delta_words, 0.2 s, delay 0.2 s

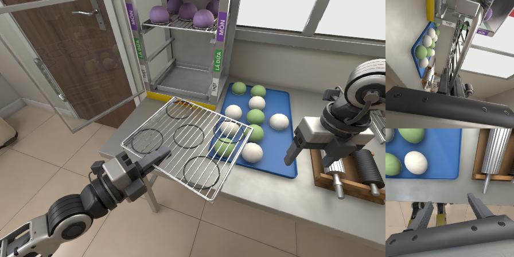R 274 356 227, 0 100 -1, 100 0 -6, 79. L -66 336 236, 75 -2 66, 0 -100 -2, 5. Base. Head 3 47. Camera 491, 0 73 68, 100 0 0

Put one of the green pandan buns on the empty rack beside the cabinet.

R right 0 tipaway 0 L left 1 up 1 tipaway 0 close 5 B586508609 E499500
